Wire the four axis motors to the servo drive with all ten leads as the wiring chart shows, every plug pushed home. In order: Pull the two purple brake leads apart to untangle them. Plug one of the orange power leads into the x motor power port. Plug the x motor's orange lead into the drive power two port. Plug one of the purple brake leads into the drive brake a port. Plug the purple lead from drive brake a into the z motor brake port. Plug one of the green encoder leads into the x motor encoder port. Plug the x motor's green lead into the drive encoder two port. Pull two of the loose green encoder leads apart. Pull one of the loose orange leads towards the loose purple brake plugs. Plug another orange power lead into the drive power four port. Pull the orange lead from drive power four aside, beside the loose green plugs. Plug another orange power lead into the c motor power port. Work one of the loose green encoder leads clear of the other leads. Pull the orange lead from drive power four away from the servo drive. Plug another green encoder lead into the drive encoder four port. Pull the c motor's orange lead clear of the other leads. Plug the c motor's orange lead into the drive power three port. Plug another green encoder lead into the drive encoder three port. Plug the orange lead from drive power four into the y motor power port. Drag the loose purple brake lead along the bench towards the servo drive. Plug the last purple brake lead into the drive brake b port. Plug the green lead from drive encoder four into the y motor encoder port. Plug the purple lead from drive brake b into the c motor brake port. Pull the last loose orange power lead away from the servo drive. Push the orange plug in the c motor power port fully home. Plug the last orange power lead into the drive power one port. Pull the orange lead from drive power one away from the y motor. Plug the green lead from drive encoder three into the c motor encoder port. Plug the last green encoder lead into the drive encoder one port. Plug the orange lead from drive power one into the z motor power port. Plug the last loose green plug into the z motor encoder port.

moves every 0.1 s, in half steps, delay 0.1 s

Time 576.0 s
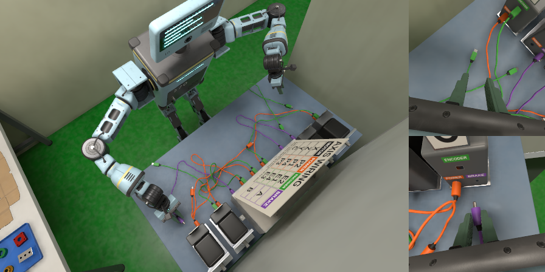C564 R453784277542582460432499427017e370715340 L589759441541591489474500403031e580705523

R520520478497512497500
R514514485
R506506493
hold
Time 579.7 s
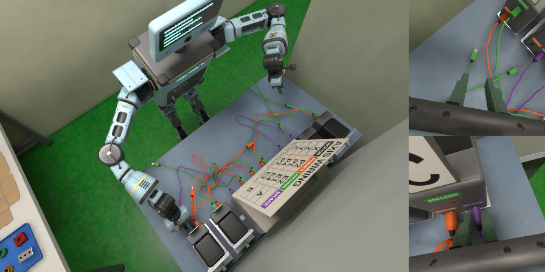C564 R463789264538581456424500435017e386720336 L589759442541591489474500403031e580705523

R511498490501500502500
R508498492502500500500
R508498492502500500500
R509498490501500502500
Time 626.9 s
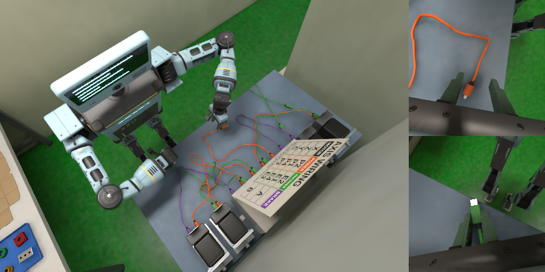C564 R413798351451586510519500598017e386731294 L496778402485599492450499586047e512709482

hold
R507500498
R515496498
R524488496
R531478493500502500500
R526468488500512500500e503476497
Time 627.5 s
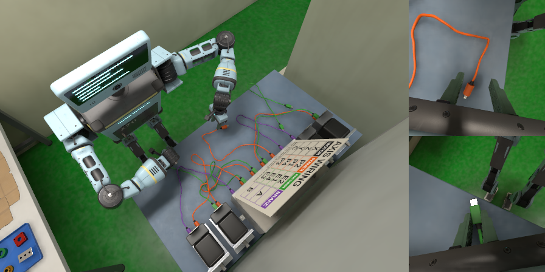C564 R417796351451586510519500598017e389730295 L496778402485599492450499586047e512709482

R513466481500522500500e485474484
R499476471500538500500
R490488465500554500500
R488496458500562500500
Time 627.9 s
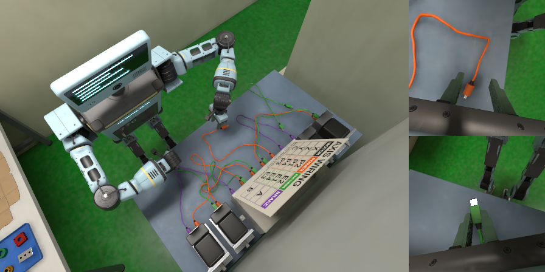C564 R419790346454586520541500591017e381726289 L496779402485598492450499586047e512709482

R486500457502564500500
R486502457502564500500e417496467
R486502455500564500500
R489500454500564500500
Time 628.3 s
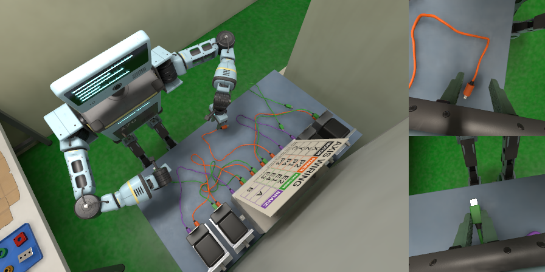C564 R416790336469586540579500562017e362726282 L496779402485598492450499586047e512709482

R489500452500564500500
R489502452500562500500
R491502452500562500500e421494495
R502498451500564500500e433488498
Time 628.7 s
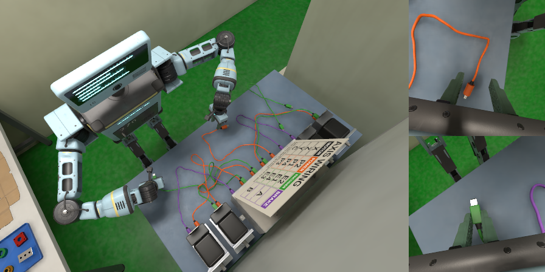C564 R414790326491586550598500518017e343726279 L496778402485598492450499586047e512709482

R513496448500564500500e444490501
R524496446500564500500e456494502
R530494444500564500500e467494502
R533494442500564500500e473494502
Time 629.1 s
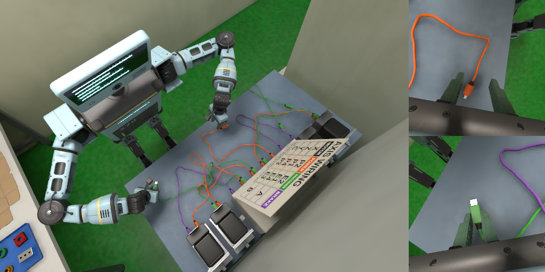C564 R417790315515586549595500469017e333724279 L496779402485598492450499586047e512709482

R535494441500564500500e479492501
R533494440500564500500e484492500
R533494442500564500500e485492501
R533494442500564500500e492492500
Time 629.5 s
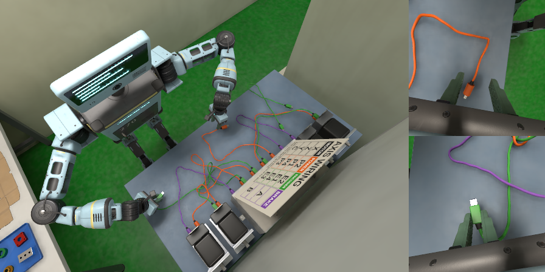C564 R424789303534586538574501433017e330723280 L496778402485599492450499586047e512709482

R535488443498564500500e498492500
R541482452498564500500e511488497
R548474462500564498500e522486495
R552470474500564500500e536486495
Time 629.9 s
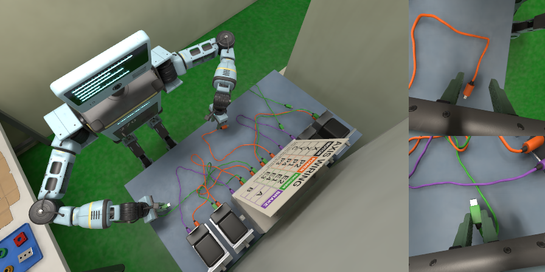C564 R434785290549586515528500404017e332720279 L496778402485599492450499586047e512709482

R552468480500566500500
R546476482500566500500
R537484484500566500500
R532488485500566500500
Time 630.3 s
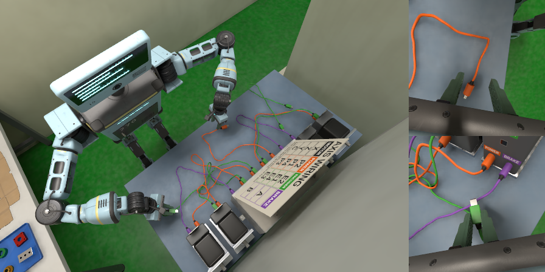C564 R444780286550586490480500402017e343719278 L496779402485599492450499586047e512709482

R535490484500564500500
R548486481498562500500e582498508
R559482479498558500500e593492515
R558488475500544500500
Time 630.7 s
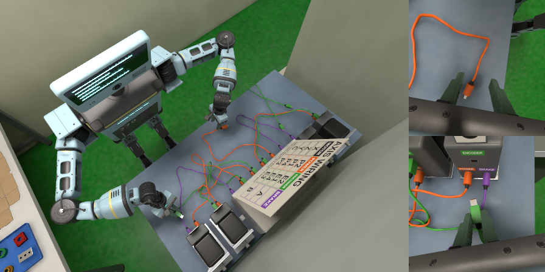C564 R453777282540586467437500422017e360720280 L496778402485599492450499586047e512709482

R548500473500526500500
R530512477500512500500
R516512483
R506508491
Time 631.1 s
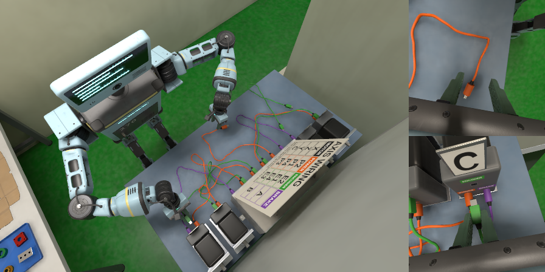C564 R462777277533586461424499435017e369721283 L496779402485599492450499586047e512709482

hold
hold
hold
R501500496
R504498493
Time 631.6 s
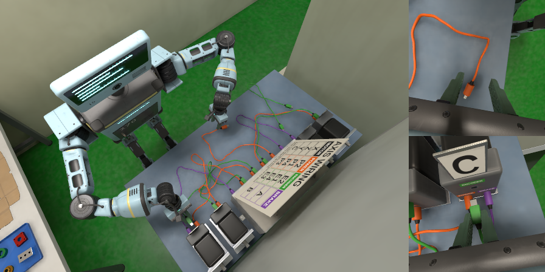C564 R463778276533586461425500434017e369721283 L496778402485599492450499586047e512709482

R504498493500502500500
R502498492
R502500490500500502500
R505500489
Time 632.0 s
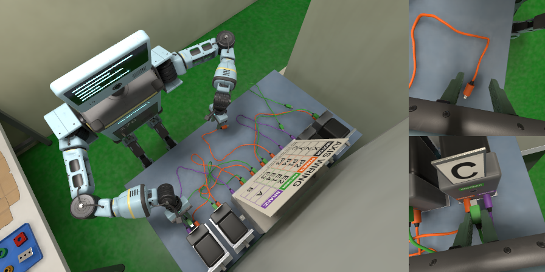C564 R464778274533586461424499435017e370721283 L496778402485599492450499586047e512709482

R504498491
R504498491
R506498491
R506500491
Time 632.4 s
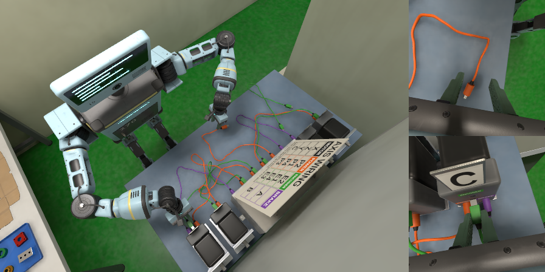C564 R465777272532586461424499435017e370721284 L496778402485599492450499586047e512709482

R506500493
R506500491
R508500492
R508500492
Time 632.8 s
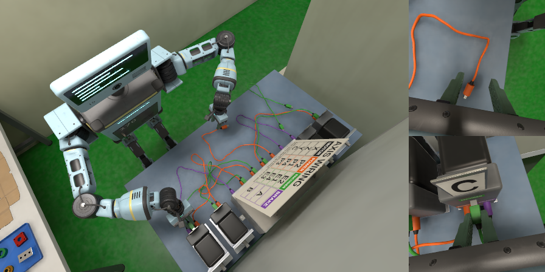C564 R466777271532586461424499435017e371721284 L496778402485599492450499586047e512709482

R509500490
R509500488
R509500488499500498500
R512502486497500497500
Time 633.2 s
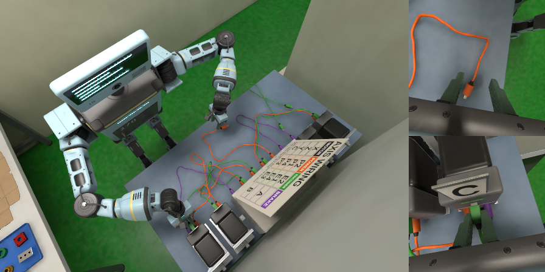C564 R467777270532587461424499435017e373721285 L496778402485599492450499586047e512709482

R512502486
hold
hold
hold
R503500495 L503492486500492502483
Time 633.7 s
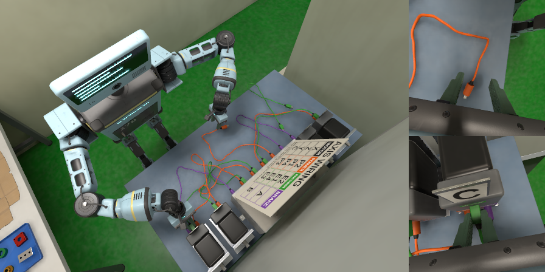C564 R467778269532586461424499435017e373721285 L496778402485599492450499586047e512709482

R503500497499500498514 L509482471497480503500
R500500498 L514470452494466507500
R498502501 L515462438494452509500
R497500503e500492498 L519466431491444510500
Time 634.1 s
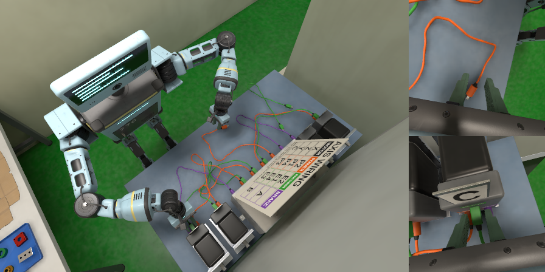C564 R468778268533586460424499435031e373722284 L498774394483598486434499575030e514707477

R498498501 L521476433487442509500
R496486507 L520486437486440507500e508490475
R488472514 L519494441486440505500e508488475
R472460522 L519498441487440503500
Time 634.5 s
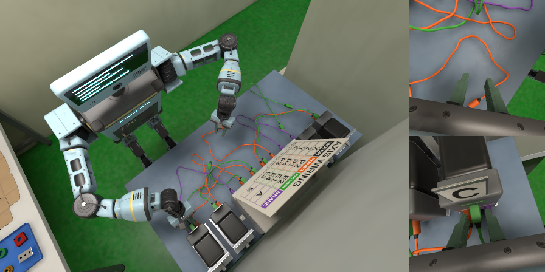C564 R467775270533585460424499435031e371719284 L503769380487595471408500539030e516705471

R452460527 L520500443485440502500
R431468530498500500500 L523498442485440501500
R410486531497500497500 L524498438485440501500
R396496530497500495500e403496482 L526498428486442499500
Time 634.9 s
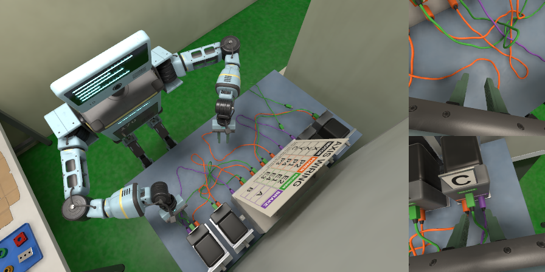C564 R454768276534585459424499435031e358717280 L507769367502591459400500495030e519704463

R390502530e400496488 L527498422486448497500
R392504529497500497500e402498495 L524498436490460498500
R401506527 L517500457494474499500e504494450
R424502523 L509500480497488497500
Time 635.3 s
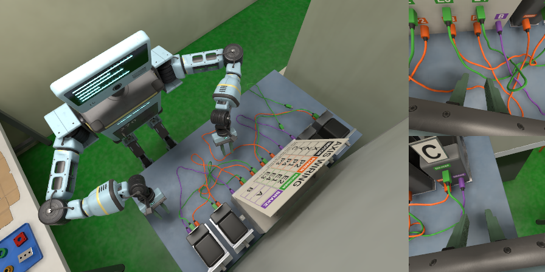C564 R434768281536583457424500435031e341716278 L512769353517588455407500463030e521704451

R451502515500500500500
R478502507 L500502500500500500500
L500500500
hold
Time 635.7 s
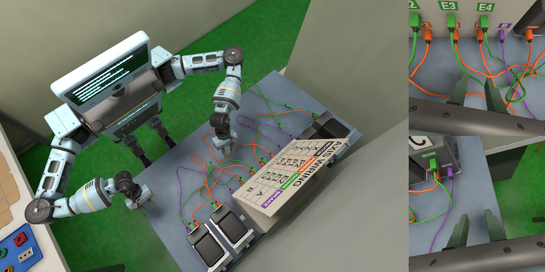C564 R422768285537582457424500435031e331716279 L513769350521587455409500458030e521703448

hold
hold
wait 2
B500503500
B500506500
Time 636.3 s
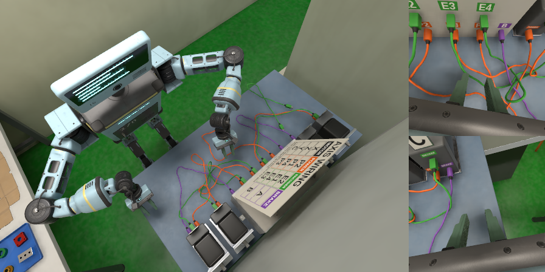C564 R422768285537582457424500435031e331716279 L513769350521587455409500458030e521703448

B500510500
B500513500
B499516500
B499519500
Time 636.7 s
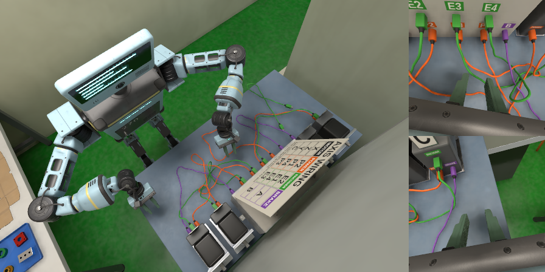C564 R426768288537582457424500435031e335716283 L517769354521587455409500458030e525703452

R500500502 B500523500
B500525500
B499527500
R500500500 B499530500
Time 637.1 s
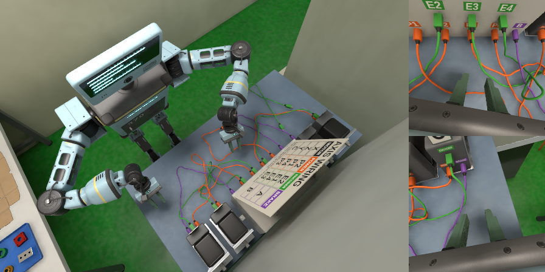C564 R433768295537582457424500435031e343716290 L525769360521587455409500458030e533703459

B500532500
B500534500
B499535500
B499536500
